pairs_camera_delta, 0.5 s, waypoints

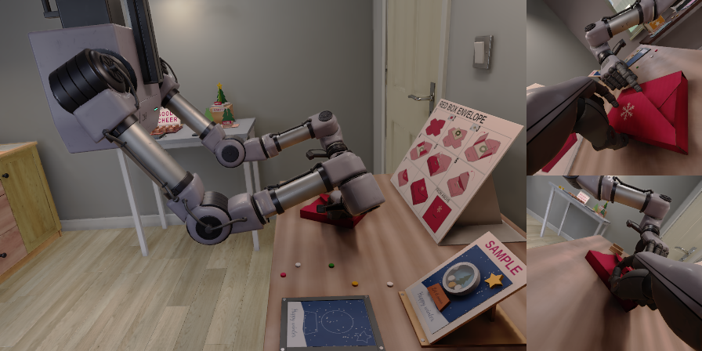R 194 129 931, 2 78 62, 0 -62 78, 0, tips 33 78 95, 26 110 121, 5 40 64, -11 38 59, -27 37 54. L 242 61 1025, 19 98 -7, -2 7 100, 33, tips 15 -13 125, 23 -79 126, 5 -43 75, -11 -40 66, -27 -38 59. Base. Camera 456, -10 -94 -33

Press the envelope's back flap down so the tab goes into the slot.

R: position x=+0 y=+1 z=+0 rotation rx=-0.3 ry=+0.1 rz=+0.0 grip=+1 thumb thumb_x=+0 thumb_y=+0 thumb_z=+0 index index_x=+0 index_y=-1 index_z=+0 middle middle_x=+0 middle_y=+0 middle_z=+0 ring ring_x=+0 ring_y=+0 ring_z=-1 little little_x=+0 little_y=+0 little_z=+0 | L: position x=+0 y=+3 z=-2 rotation rx=+4.7 ry=-0.5 rz=+0.3 grip=-2 thumb thumb_x=+1 thumb_y=-3 thumb_z=-1 index index_x=+1 index_y=+0 index_z=+0 middle middle_x=+0 middle_y=+0 middle_z=+0 ring ring_x=+0 ring_y=+0 ring_z=+0 little little_x=+0 little_y=-1 little_z=+0 | base forward=+0 left=+0 turn_left=+0.0
